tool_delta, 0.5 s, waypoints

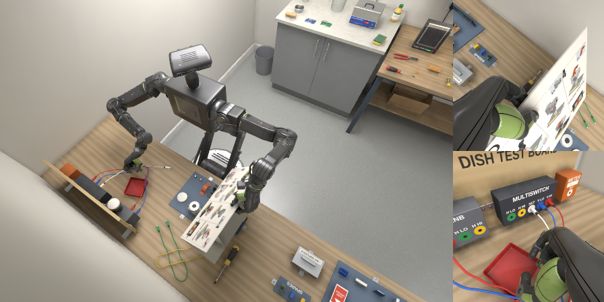R -588 1254 649, 8 83 -55, -100 5 -7, 13, tips 17 27 107, 17 67 108, 7 43 74, -10 40 66, -21 39 59. L -22 959 347, -67 72 19, -31 -50 81, 0, tips 22 -46 121, 23 -59 124, 6 -52 122, -10 -43 56, -22 -42 51. Base. Camera 1364, -5 85 53, 100 5 0

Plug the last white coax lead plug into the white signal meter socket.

R499501500500500500499t500500500i500500500m500500500r500500499l500500500 L500501500499500500500t497460467i496526486m498517488r500499500l501501501 B499387502
